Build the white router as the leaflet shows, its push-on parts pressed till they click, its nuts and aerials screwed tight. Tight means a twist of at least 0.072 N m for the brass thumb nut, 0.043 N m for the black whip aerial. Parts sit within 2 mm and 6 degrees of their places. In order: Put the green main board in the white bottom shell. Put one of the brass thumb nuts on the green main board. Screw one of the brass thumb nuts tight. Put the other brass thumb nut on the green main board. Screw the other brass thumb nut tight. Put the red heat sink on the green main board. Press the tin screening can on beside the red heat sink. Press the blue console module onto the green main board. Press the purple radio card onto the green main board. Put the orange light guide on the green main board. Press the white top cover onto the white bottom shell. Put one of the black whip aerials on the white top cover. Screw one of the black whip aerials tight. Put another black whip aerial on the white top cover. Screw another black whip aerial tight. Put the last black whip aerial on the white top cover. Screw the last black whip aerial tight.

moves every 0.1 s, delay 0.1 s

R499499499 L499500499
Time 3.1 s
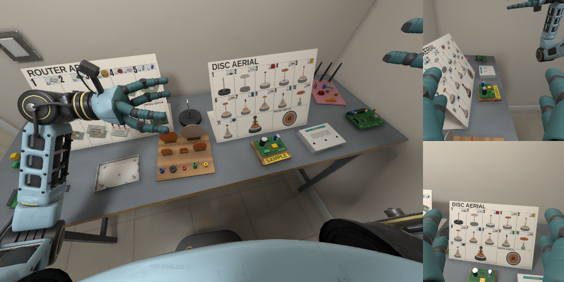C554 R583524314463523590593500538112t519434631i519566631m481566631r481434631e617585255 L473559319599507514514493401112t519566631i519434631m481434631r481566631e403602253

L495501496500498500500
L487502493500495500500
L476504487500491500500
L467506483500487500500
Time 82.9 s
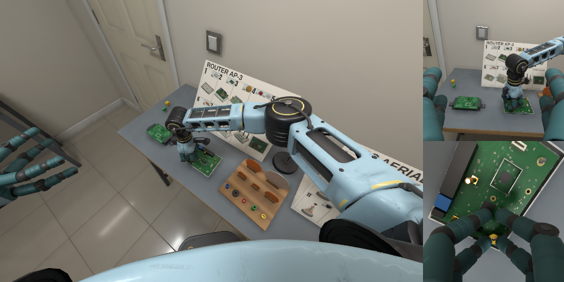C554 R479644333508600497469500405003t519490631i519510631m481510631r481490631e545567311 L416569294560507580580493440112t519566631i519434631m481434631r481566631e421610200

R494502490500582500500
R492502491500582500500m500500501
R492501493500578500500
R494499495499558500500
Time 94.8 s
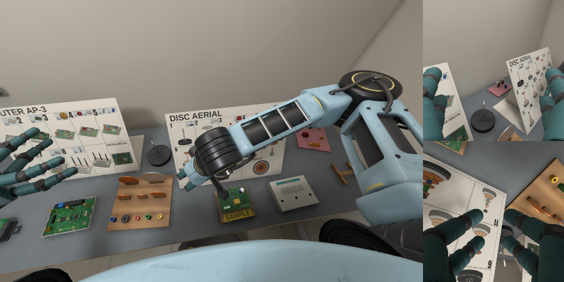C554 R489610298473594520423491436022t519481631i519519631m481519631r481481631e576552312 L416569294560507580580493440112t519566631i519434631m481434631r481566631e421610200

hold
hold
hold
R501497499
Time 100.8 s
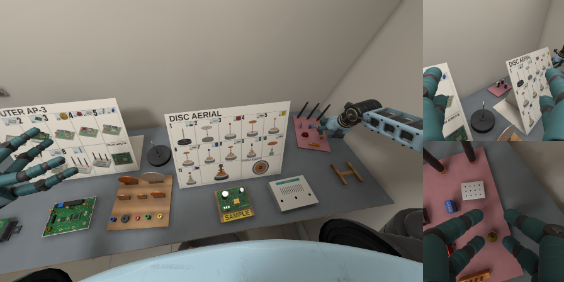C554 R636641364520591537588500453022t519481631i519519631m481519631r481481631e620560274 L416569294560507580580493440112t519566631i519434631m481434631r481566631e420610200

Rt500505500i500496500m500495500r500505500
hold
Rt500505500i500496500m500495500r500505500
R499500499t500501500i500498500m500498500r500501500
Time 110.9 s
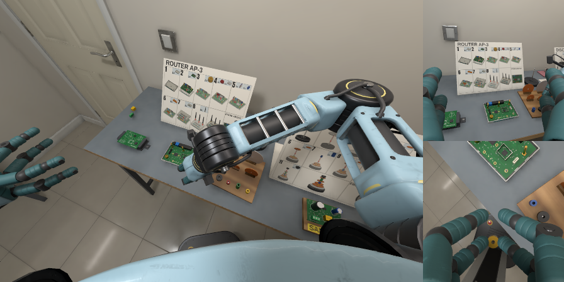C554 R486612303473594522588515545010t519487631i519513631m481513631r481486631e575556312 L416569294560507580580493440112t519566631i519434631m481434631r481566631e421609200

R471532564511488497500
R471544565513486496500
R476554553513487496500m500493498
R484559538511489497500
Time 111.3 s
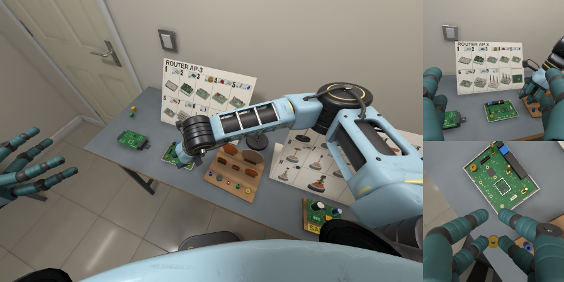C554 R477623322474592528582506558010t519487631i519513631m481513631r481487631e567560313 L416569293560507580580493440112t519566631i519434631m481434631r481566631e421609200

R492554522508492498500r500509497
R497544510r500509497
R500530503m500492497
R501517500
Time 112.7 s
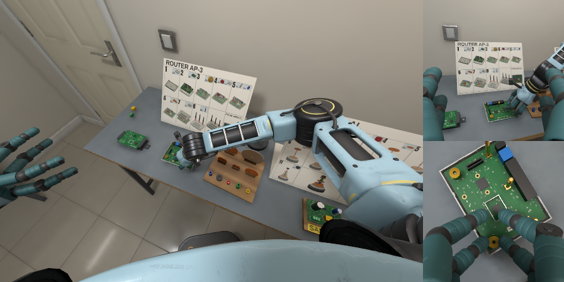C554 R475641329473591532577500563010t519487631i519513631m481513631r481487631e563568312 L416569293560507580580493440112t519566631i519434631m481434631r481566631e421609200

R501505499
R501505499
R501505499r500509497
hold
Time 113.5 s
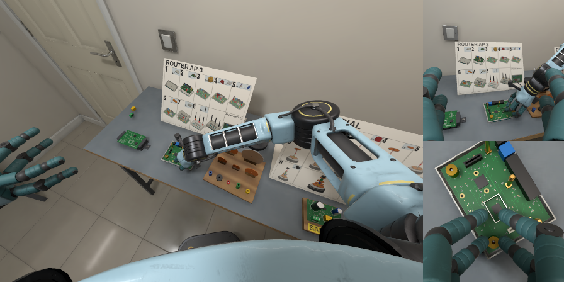C554 R475644329473591533577500563014t519484631i519515631m481514631r481486631e562570312 L416569293560507580580493440112t519566631i519434631m481434631r481566631e421609200

Rm500499498r500501498
Rm500500499r500500499
Rr500500499
R501496499m500501500r500499500
R501490499r500499500
R500488499499486498500m500502501r500498501
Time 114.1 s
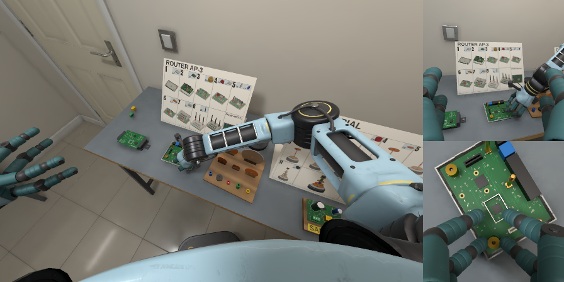C554 R475643329473591532577500563020t519482631i519518631m481515630r481485629e562569312 L416569293560507580580493440112t519566631i519434631m481434631r481566631e421609200

R498491497496465495500t500501500i500498500
R497495497496459495500t500505500i500494500m500498502r500502502
R498498498497468497500
Rt500505500i500494500m500496501r500503501
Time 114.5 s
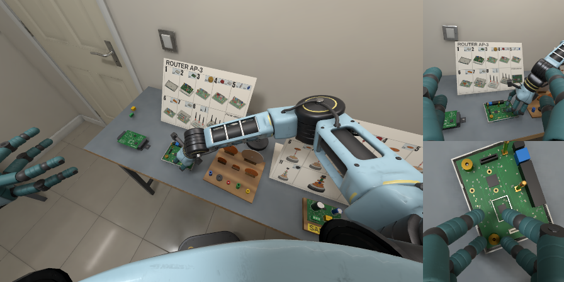C554 R474641328469593521555499583014t519485631i519515631m481516631r481485631e563565313 L416569293560507580580493440112t519566631i519434631m481434631r481566631e421609200

Rt500505500i500496500m500495500r500505500
Rt500503499i500495498m500495498r500505498
Rt500506498i500491497m500491497r500509497
R500500498499487497500t500502499i500496499m500496499r500503499
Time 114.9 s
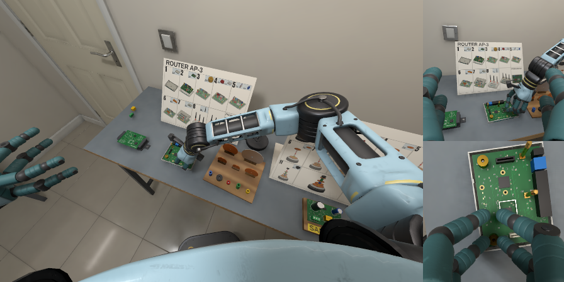C554 R474641328468593517547500588003t519490631i519509631m481510631r481490631e564565313 L416569293560507580580493440112t519566631i519434631m481434631r481566631e421609200

R499500496498465493500t500504499i500494498m500493498r500506498
R498500494498445490500t500498501i500504501m500503501r500498501
R498500492499434488500m500503501
R499500490501429488500
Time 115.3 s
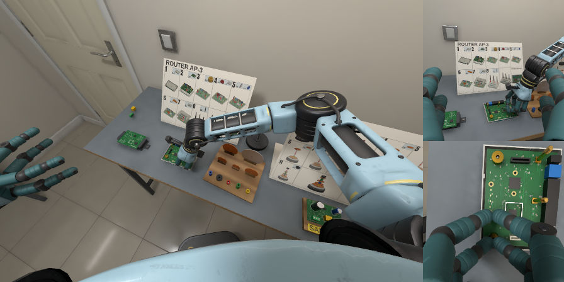C554 R473641326471596505513499599000t519491630i519507630m481507630r481492630e560563313 L416569293560507580580493440112t519566631i519434631m481434631r481566631e421609200

R501500489503427488500
R503500489505426489500r500499501
R505500490507426490500
R506501492507439492500
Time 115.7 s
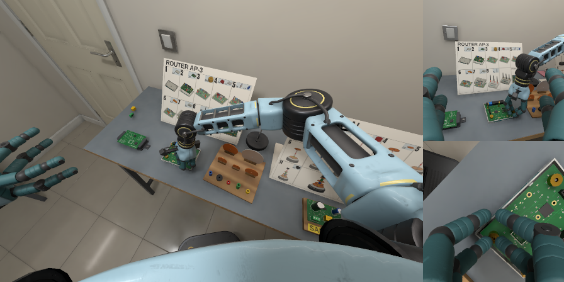C554 R474642323486599491440499580004t519490631i519510631m481509631r481491631e551563313 L416569293560507580580493440112t519566631i519434631m481434631r481566631e421609200

R505503495505460495500
R503505498
R502505499
R501504499
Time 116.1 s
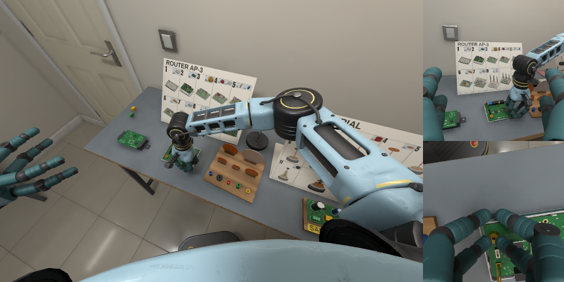C554 R475643322496600492412500547004t519490631i519510631m481509631r481490631e548562312 L416569293560507580580493440112t519566631i519434631m481434631r481566631e421609200

R501503499
hold
Rm500500501
hold
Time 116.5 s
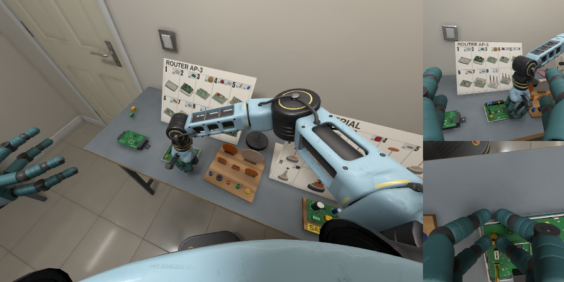C554 R475643322496600493411500546004t519490631i519510631m481509631r481490631e548562313 L416569294560507580580493440112t519566631i519434631m481434631r481566631e421609200

Rm500501501
Rm500501501
R499503501499515501500
R497503504499539501500
R495503506500560501500
R495503509500573500500m500502501
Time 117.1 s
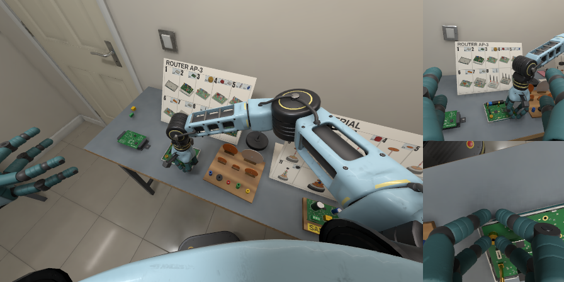C554 R474643323494600494428500569004t519490631i519510631m481509631r481490631e548563313 L416569294560507580580493440112t519566631i519434631m481434631r481566631e421609200

R496503510500579500500
R498503511500581501500r500501500e500499500
R501503512500582501500m500502502e501498500
R503503512500581501500e500499500
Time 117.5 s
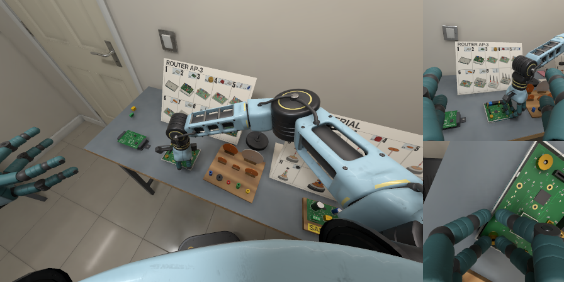C554 R473643326492600500503500600004t519490631i519510631m481509631r481490631e548562313 L416569294560507580580493440112t519566631i519434631m481434631r481566631e421609200

R506503511500581501500e500500500
R508503509501581501500e500501500
R510503508501582501500m500503501
R511503506501582500500
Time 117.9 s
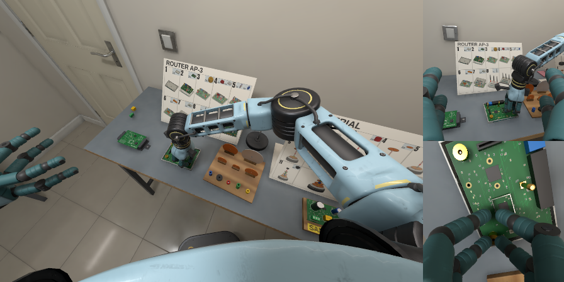C554 R474643330495600506577500563004t519490631i519510631m481509631r481490631e548562313 L416570294560507580580493440112t519566631i519434631m481434631r481566631e421609200

R512503503501582500500
R513503501501582500500
R513503498501582500500
R513503496501581500500
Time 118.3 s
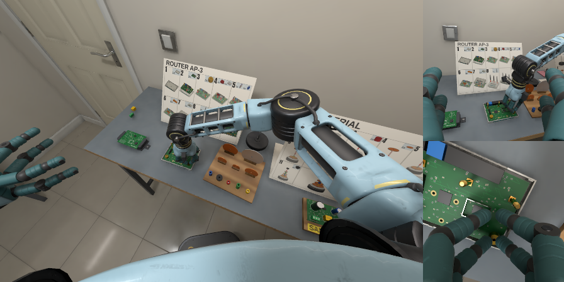C554 R478643331502600508598500482004t519490631i519510631m481510631r481491631e548563312 L416570294560507580580493440112t519566631i519434631m481434631r481566631e421609200

R512503494501581500500e500505499
R510503491501581500500e500505499
R508503490500582500500e500506499
R506503488500582499500e499506499
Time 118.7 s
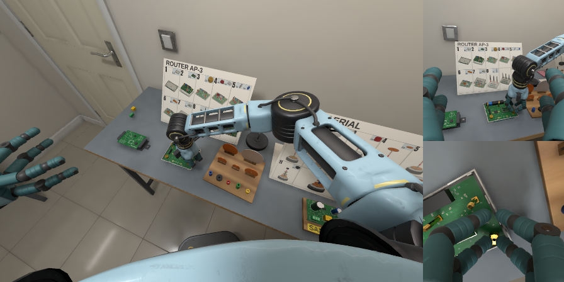C554 R481643329507600504551500414004t519490631i519510631m481510631r481491631e548564312 L416570294560507580580493440112t519566631i519434631m481434631r481566631e421609200

R504503488500582499500m500501500e501509498
R501503488500582499500e501509498
R499503488500582499500m500499500r500499501
R497503488500582500500
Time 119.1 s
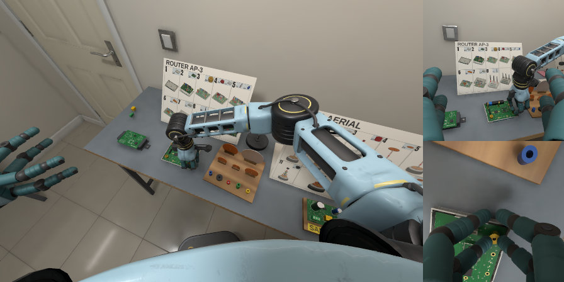C554 R481643325508600497468500405004t519490631i519510631m481512632r481491631e549566312 L416569294560507580580493440112t519566631i519434631m481434631r481566631e421609200

R494502490500581500500m500498500
R493502491499581500500m500497499
R493501494499566500500
R496498496499543500500m500497499
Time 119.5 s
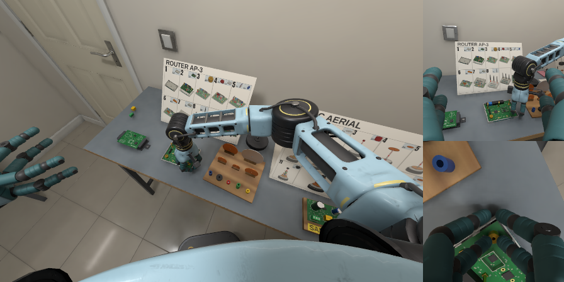C554 R479643322503600492408500460004t519490631i519510631m481511631r481490631e549569311 L416569294560507580580493440112t519566631i519434631m481434631r481566631e421609200

R500497499499507500500
R505497501499471500500
R509498503500444500500
R510498505500429500500
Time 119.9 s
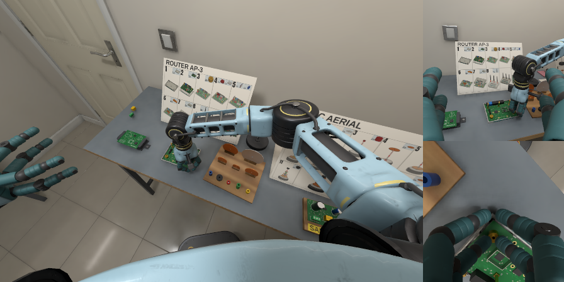C554 R479643322504600492413500450004t519490631i519510631m481509631r481490632e550568311 L416569293560507580580493440112t519566631i519434631m481434631r481566631e421609200

R509499507500423500500m500501500r500500499
R507499509500420500500
R504500510500420500500
R502499511500419500500
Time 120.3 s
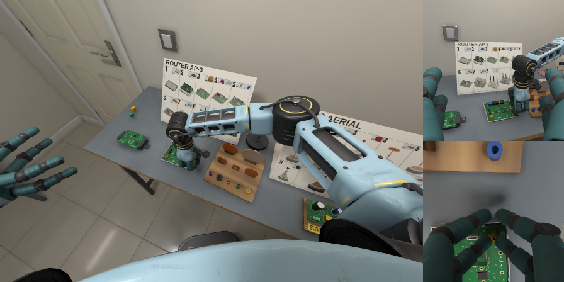C554 R482642325508600498478500402004t519490631i519510631m481510631r481490631e549566312 L416569293560507580580493440112t519566631i519434631m481434631r481566631e421609200

R499499511500420500500
R497499510501420500500
R495499509501420500500
R493500508501419500500
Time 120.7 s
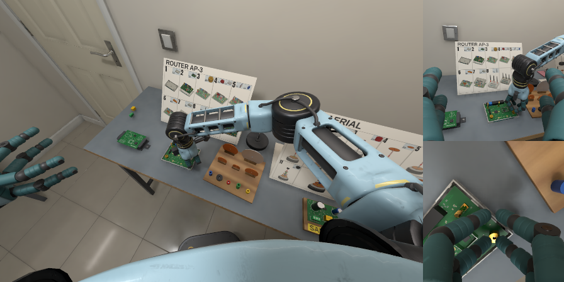C554 R481642329507600505559500420004t519490631i519510631m481510631r481490631e548564312 L416569293560507580580493440112t519566631i519434631m481434631r481566631e421609200

R491500506500419500500
R490500504500419500500
R490499501500420500500
R490499498500420501500
